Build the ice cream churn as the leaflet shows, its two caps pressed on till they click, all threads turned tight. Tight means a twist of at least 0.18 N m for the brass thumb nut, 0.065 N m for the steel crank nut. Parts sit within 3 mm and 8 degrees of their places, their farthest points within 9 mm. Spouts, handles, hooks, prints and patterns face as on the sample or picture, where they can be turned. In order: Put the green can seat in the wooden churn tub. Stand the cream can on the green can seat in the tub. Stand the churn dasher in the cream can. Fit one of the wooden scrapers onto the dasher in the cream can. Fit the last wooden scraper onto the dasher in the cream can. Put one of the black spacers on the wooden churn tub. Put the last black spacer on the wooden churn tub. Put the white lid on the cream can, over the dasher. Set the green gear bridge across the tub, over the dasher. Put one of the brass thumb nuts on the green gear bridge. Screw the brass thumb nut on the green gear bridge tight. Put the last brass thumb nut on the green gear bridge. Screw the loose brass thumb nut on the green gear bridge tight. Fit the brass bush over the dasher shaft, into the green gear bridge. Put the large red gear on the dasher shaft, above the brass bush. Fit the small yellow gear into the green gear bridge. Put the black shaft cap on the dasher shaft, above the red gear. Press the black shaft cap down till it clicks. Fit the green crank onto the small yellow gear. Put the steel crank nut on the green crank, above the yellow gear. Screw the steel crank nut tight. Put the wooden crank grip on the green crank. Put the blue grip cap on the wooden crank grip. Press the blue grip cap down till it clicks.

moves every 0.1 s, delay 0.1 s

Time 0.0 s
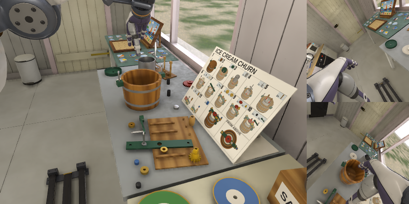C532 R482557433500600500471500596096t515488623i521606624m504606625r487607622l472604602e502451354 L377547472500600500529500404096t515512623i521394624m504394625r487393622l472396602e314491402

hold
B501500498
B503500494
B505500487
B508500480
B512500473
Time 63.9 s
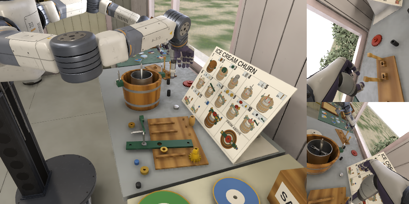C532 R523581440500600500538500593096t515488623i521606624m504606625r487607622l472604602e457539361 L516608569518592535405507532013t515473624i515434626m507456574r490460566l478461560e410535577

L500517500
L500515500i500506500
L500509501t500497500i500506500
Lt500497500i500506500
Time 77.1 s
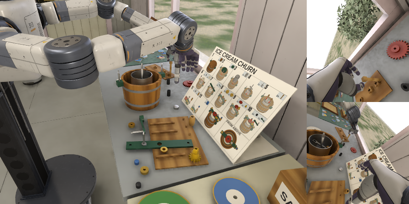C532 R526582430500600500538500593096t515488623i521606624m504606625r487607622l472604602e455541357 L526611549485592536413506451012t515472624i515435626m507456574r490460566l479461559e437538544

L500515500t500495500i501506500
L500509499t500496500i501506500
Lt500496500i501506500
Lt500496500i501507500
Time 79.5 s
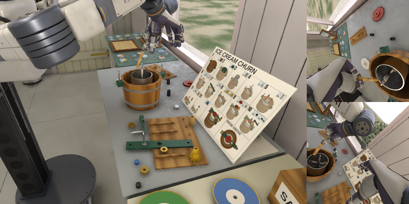C532 R508556435500600500568500574096t515488623i521606624m504606625r487607622l472604602e448525350 L487579489432571483481461410002t515466625i516443627m507456566r490459559l479459553e442521512

L499526498e504520504
L500514500
hold
hold
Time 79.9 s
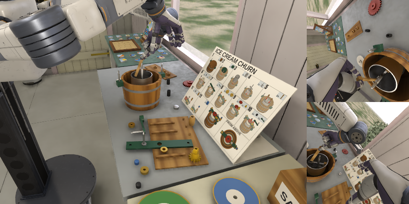C532 R508557435500600500568500574096t515488623i521606624m504606625r487607622l472604602e448525350 L487586488431570481483460410002t515466625i516443627m507456566r490459559l479459553e443526513

hold
L498504501
L496507501
L496509501e499505509
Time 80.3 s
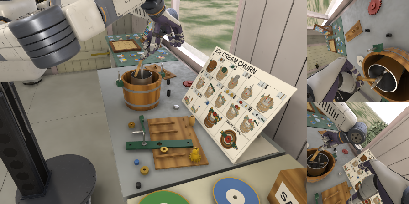C532 R508557435500600500568500574096t515488623i521606624m504606625r487607622l472604602e448525350 L486587489431570482483460410002t515466625i516443627m507456566r490459559l479459553e443526514

L498508500e500509507
L501505500e500509504
L502502501501500499500e501506502
L502500500502501498500e499502502
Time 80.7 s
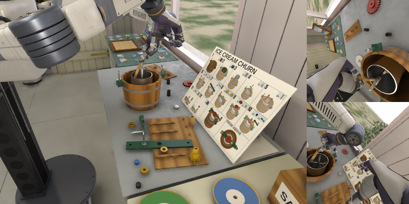C532 R508556435500600500568500574096t515488623i521606624m504606625r487607622l472604602e448525350 L486589489431570482483460410002t515466625i516443627m507456566r490459559l479459553e444529515

L500498498504501496500e500500502
L495495493508502492500
L490493489512502488500
L486493485515503485500e497484502
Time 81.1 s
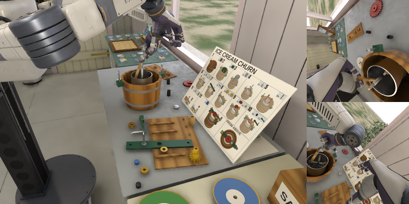C532 R508557435500600500568500574096t515488623i521606624m504606625r487607622l472604602e448525350 L485588487438578490478470407002t515466625i516443627m507456566r490459559l479459553e443526517

L485495484516503484500e497488499
L485497484515502484500e499493496
L485499485514501485500
L487500488511501489500
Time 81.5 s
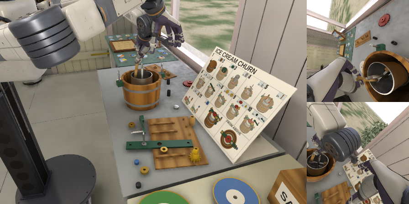C532 R508557435500600500568500574096t515488623i521606624m504606625r487607622l472604602e448525350 L480587482456589508471495404002t515466625i516443627m507456566r490459559l479459553e442522516

L490502491508500492500
L495501496504500496500
L498501498
hold
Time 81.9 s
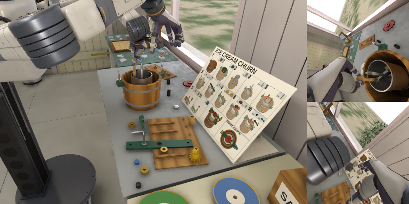C532 R508556435500600500568500574096t515488623i521606624m504606625r487607622l472604602e448525350 L477588480463592515471504404002t515466625i516443627m507456566r490459559l479459553e442521513

L500500500
L500500500500500500500
Lt500492498i502510497
L499502500501500499500
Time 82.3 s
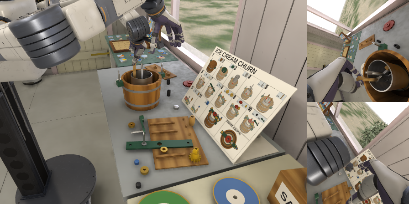C532 R508557435500600500568500574096t515488623i521606624m504606625r487607622l472604602e448525350 L477588480463592515471504404002t515466625i516443627m507456566r490459559l479459553e442521513

L497505499502500498500
L497511498502500498500
L498517498e503514500
L500524499e504521502
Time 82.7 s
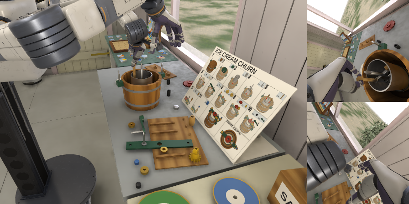C532 R508556435500600500568500574096t515488623i521606624m504606625r487607622l472604602e448525350 L477590480465592517471506405002t515467625i516443627m507456566r490459559l479459553e442522513

L500528501e505525502
L501527501e504525502
L500523501e503520501
L500516500e501514502
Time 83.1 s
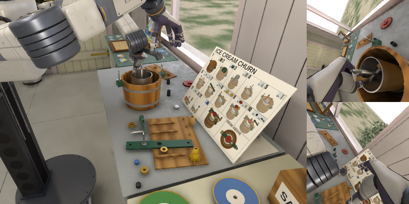C532 R508557435500600500568500574096t515488623i521606624m504606625r487607622l472604602e448525350 L477601480464592517471506404002t515467625i516443627m507456566r490459559l479459553e444532513

L500508500501500499500
L500503500500500499500
L500500501499500500500
L500500502496500501500
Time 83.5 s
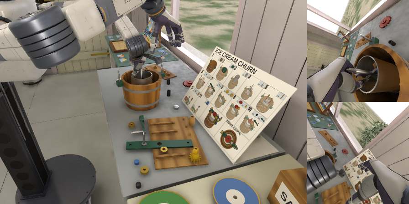C532 R508557435500600500568500574096t515488623i521606624m504606625r487607622l472604602e448525350 L477603480465592517471506404002t514467625i516443627m507456566r490459559l479459553e444534514

L500500502495500502500
Lt502491498
L500500499501500500500
L500501498504500499500
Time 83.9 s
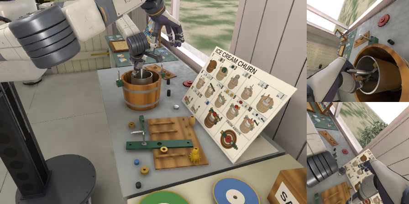C532 R508556435500600500568500574096t515488623i521606624m504606625r487607622l472604602e448525350 L477603480464592513471502404002t515467625i516443627m507456566r490459559l479459553e444534516

L500501497506500498500
hold
L500501500499500500500
L501501503495500501500
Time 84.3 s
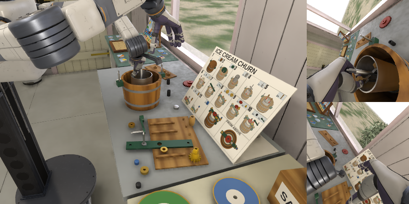C532 R508556435500600500568500574096t515488623i521606624m504606625r487607622l472604602e448525350 L477603479465592517471507405002t515466625i516443627m507456566r490459559l479459553e445534513

L501501503493500502500
L501501502496500501500
L500501499501500500500
L499501498505500499500
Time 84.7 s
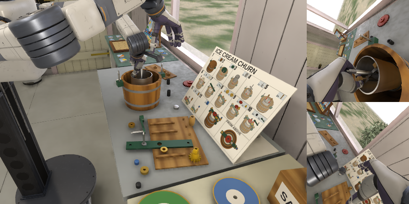C532 R508556435500600500568500574096t515488623i521606624m504606625r487607622l472604602e448525350 L477604480464592512471502404002t515467625i516443627m507456566r490459559l479459553e444534516

L499501497507500498500
L500501499504500499500
L501502500499500500500
L501503502497500501500
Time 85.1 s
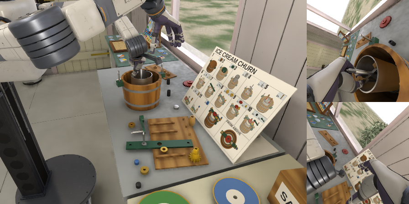C532 R508556435500600500568500574096t515488623i521606624m504606625r487607622l472604602e448525350 L477604480465592518471507405002t515466625i516443627m507456566r490459559l479459553e445535513

hold
Lt504491497i501509497
hold
hold
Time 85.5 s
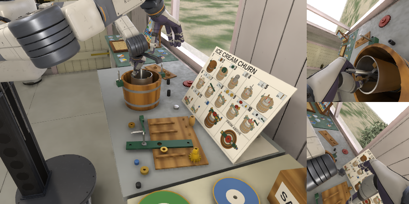C532 R508556435500600500568500574096t515488623i521606624m504606625r487607622l472604602e448525350 L477604480464592515471505404002t515466625i516443626m507456566r490459559l479459553e444535514

L501499500498500501500
L501497501496499501500
hold
hold
